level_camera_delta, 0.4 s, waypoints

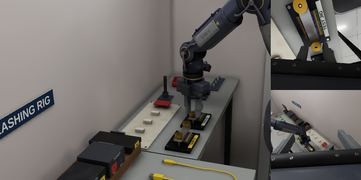R 368 36 1521, -82 41 -41, -45 -1 89, 110. L 175 566 1272, 0 100 0, 68 0 -73, 34. Camera 619, -2 35 94, 100 5 0

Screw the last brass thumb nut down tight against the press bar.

R500500500 L500499500500408501483
